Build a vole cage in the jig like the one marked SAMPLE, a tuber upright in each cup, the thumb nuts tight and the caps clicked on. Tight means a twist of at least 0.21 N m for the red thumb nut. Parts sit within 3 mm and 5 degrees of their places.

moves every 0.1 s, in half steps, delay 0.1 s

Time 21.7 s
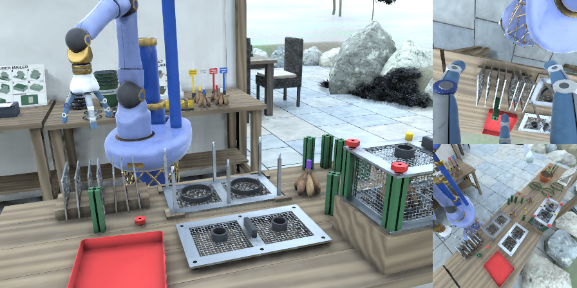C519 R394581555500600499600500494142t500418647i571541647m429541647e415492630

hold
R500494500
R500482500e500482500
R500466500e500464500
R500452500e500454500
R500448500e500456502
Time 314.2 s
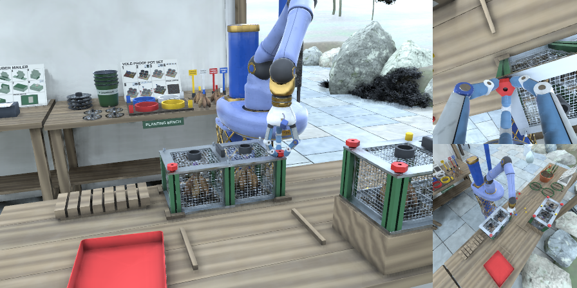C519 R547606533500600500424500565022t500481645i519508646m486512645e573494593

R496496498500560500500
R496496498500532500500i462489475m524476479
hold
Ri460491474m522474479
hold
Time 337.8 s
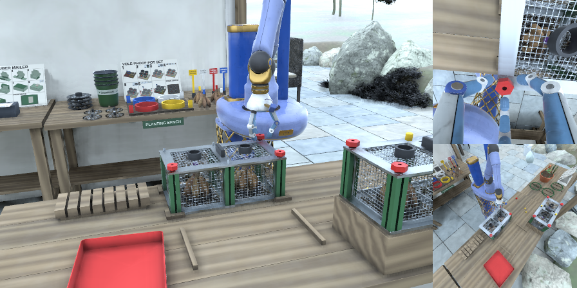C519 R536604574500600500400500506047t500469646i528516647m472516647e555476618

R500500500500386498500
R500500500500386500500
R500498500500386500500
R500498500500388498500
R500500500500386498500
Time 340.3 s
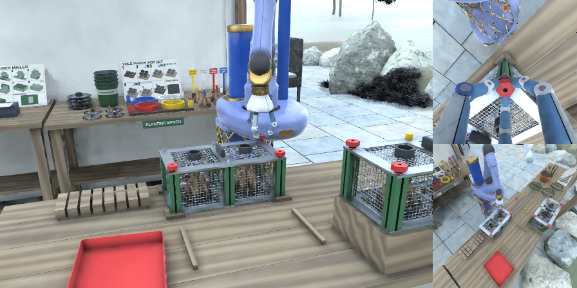C519 R536605574500600500545500411023t500481645i518509646m484510646e546475618

R500498500500616500500
R498498500500616500500
R500498500500614502500
R500498500500616502500i474487484
R498498500500616500500
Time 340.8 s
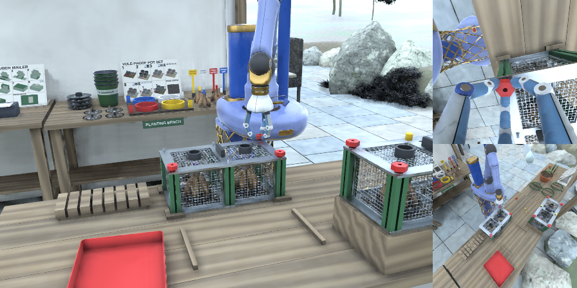C519 R536605574500600500446500416023t500481645i517510646m483510646e550475618

R498498500500616500500e526504498
R498498500500614502500
R500500500500616502500
R498498500500616502500
R498498500500616500500
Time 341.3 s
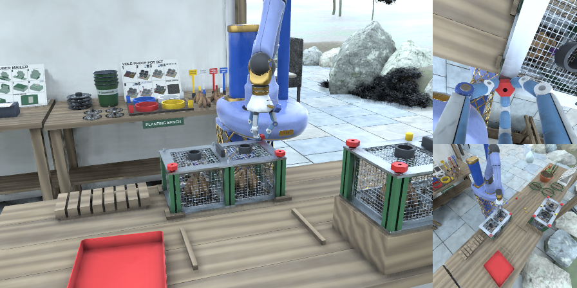C519 R536605574500600500400500506023t500481646i518509646m483510646e557476617

R498500500500614500500
R498498500500614500500
R500498500502614502500
R500498500502616502500t500519490i474488484
R500498500500616500500
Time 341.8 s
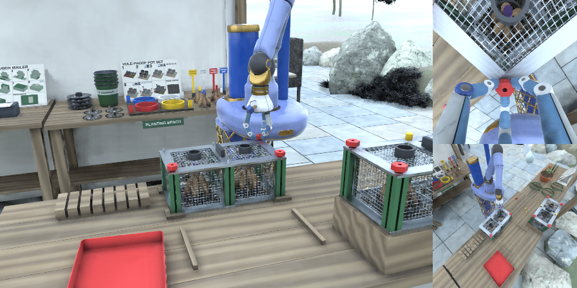C519 R536605574500600500455500589023t500481646i517509646m483510646e565479615

R500498500500616500500
R500498500500610500500t500514493i480491489m519488489
R500498500500584500500t500505498i493497497m507496497
R500498500500556500500t500499500i501500500m499500500
R500498500502528500500t500499500i501501500m499501500
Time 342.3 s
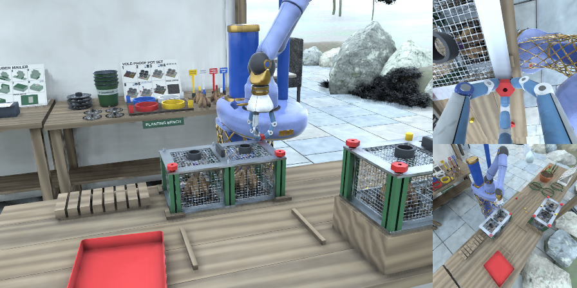C519 R536605574500600499548500588024t500480646i518510646m483510646e577484613

R500500500502510500500t500498500i501501500m499501500
Rt500498500i501501500m498501500
Rt500494500i504503500m494502500
Rt500491500i508505500m491504500
hold
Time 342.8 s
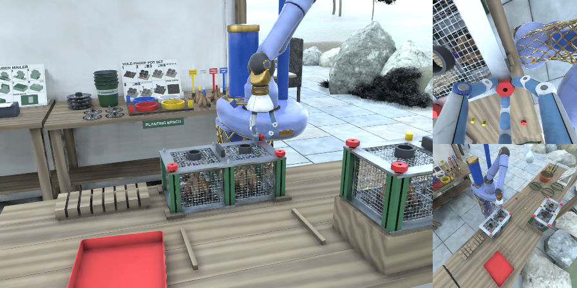C519 R536605574500600500559500581031t500476646i521511646m480512647e579485612

hold
R500496500500482500500t500498501
R500492502500460500500
R500494502500430500500
R500498500500402500500
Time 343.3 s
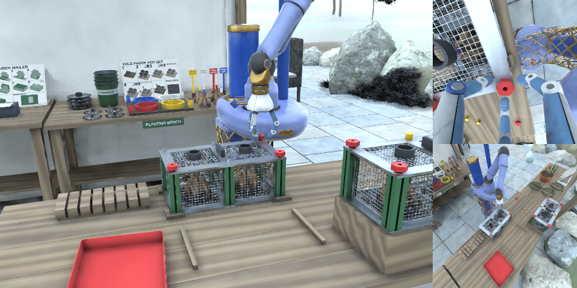C519 R536604574500600500548500588048t500468647i528516647m472516647e578484613

R500500498498390500500
R498498500498388500500
R500498502500388500500
R500500500500388500500
R500500498500386500500
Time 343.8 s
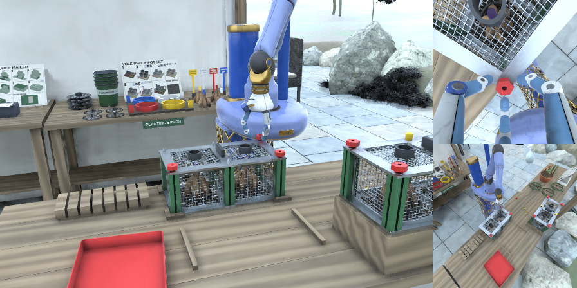C519 R536604574500600500456500590048t500468647i528516647m472516647e565478617

R498500500500386498500
R498498500500388498500
R500498500500388500500
R500500500500386500500
R500500500500388500500
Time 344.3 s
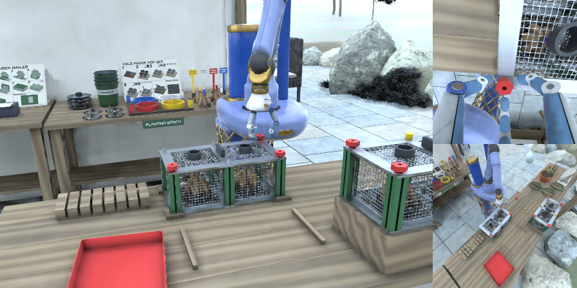C519 R536604574500600500400500508048t500468647i528516647m472516647e556476618

R500500500500388498500
R500500500500388498500
R500500500500388500500
R500500500500386500500
R500500500500386500500
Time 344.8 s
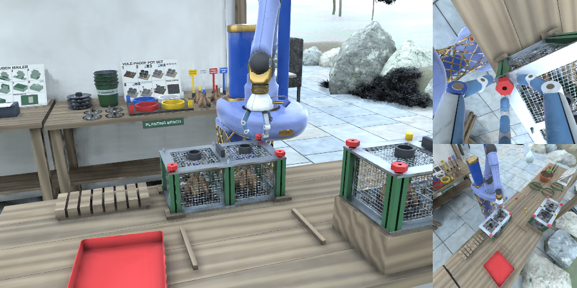C519 R536604574500600500441500419048t500468647i528516647m472516647e550475619

R500498500500388500500
R500498500502388500500
R500500500502388498500
R500500500500388498500
R500500500500388500500
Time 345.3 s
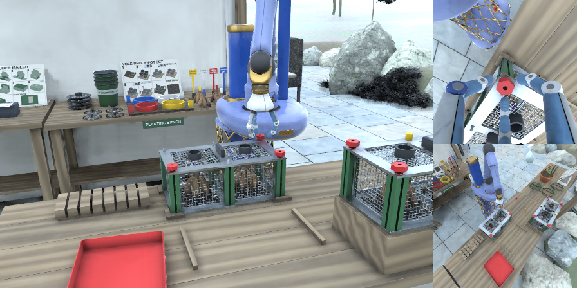C519 R536604574500600500540500408048t500468647i528516647m472516647e546475619

R500502500500386500500
R500504500500390500500t500504500i498499500m502499500
R500504500500410498500t500509500i493496500m507496500
R500502500500434500500t500512500i490494500m510494500
R500500500500464500500t500506500i490494500m510494500
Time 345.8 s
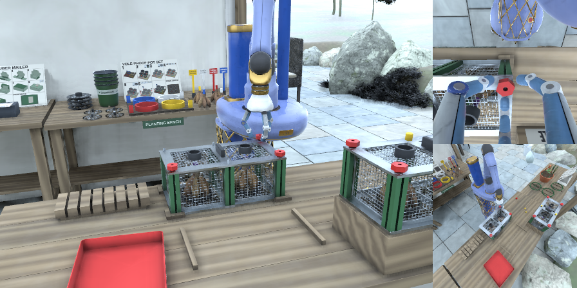C519 R536605574500600500598500480043t500472647i526515647m474515647e543475619

R500500500500490500500t500505500i495498500m505497500
R498500500500516500500t500502499i499500499m501499499
R498500500500538500500t500508497i493496496m507496496
R500500500500570500500t500512494i486492492m514492492
R502500500500598500500t500515493i481489490m518489490
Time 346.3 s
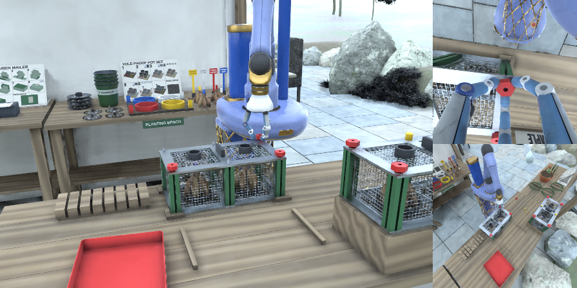C519 R536605574500600500599500483026t500480647i519511646m482511646e543475619

R500498500500612502500t500517492i478488488m520487488
R500498500500614502500t500519490i476487486m522486486e520500498
R500498500500614500500
R500498500500616500500i476488486
R500498500500616500500m521487487
